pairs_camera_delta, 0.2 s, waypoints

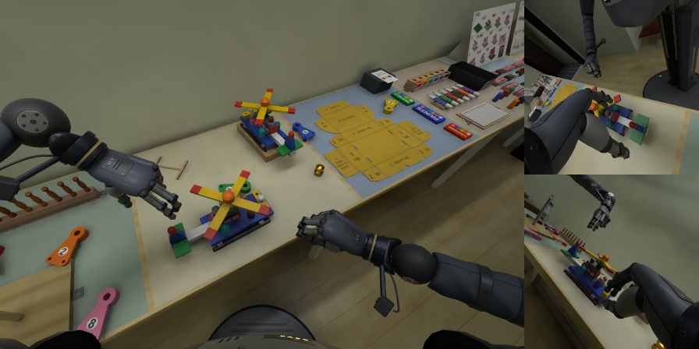R 108 152 534, -56 22 80, -66 -71 -26, 10, tips 15 35 125, 24 59 125, 6 59 125, -10 40 66, -21 39 60. L -240 70 455, 0 62 78, -98 -14 12, 91, tips 15 7 124, 24 -100 125, 6 -99 125, -10 -41 66, -22 -39 60. Base. Head 0 52. Camera 623, 0 -62 -78

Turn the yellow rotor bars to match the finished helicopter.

R: position x=-1 y=+0 z=+1 rotation rx=+0.3 ry=-0.3 rz=+0.2 grip=-1 thumb thumb_x=+0 thumb_y=+0 thumb_z=+0 index index_x=+0 index_y=+0 index_z=+0 middle middle_x=+0 middle_y=+0 middle_z=+1 little little_x=+0 little_y=+0 little_z=+0 | L: position x=+1 y=+2 z=-3 rotation rx=+0.0 ry=+0.3 rz=+0.5 grip=-1 thumb thumb_x=+0 thumb_y=+0 thumb_z=+0 index index_x=+0 index_y=+0 index_z=+0 middle middle_x=+0 middle_y=+0 middle_z=+0 little little_x=+0 little_y=+0 little_z=+0 | base forward=+0 left=+0 turn_left=+0.0 | head pan=-0.1 tilt=-0.2
